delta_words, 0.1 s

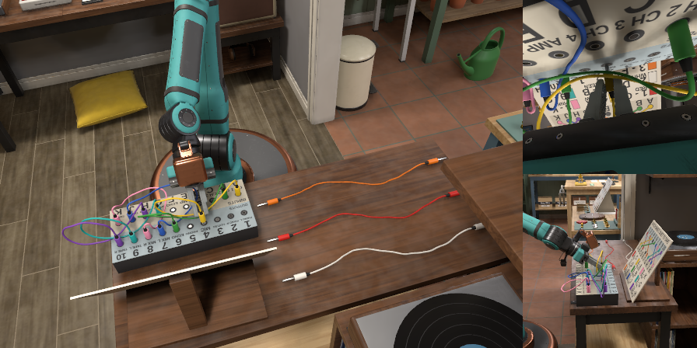R -193 841 646, 22 57 -79, 96 0 27, 13. Camera 1726, -4 74 67, 100 6 0

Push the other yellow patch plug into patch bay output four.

R down 15 tipaway 1 close 12
